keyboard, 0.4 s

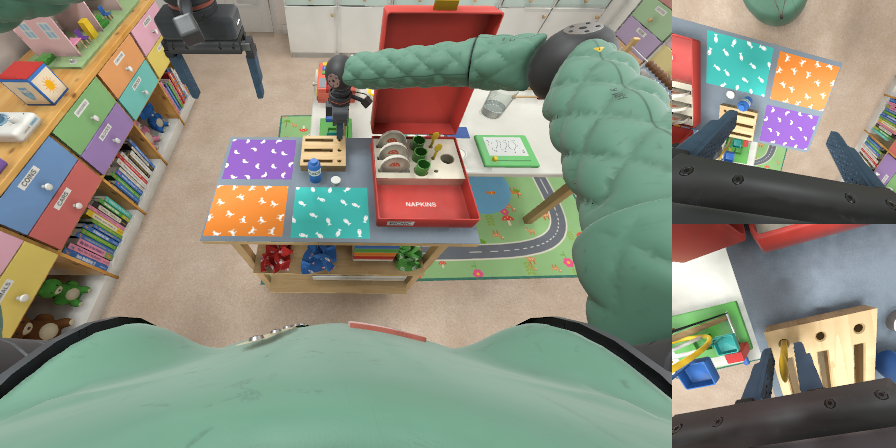R 14 630 720, 0 100 0, -1 0 -100, 25. L -201 293 447, 0 100 0, -100 0 0, 110. Base. Head 0 60. Camera 1456, 0 87 49, 100 0 0

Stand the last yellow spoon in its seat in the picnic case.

R> w1 x4
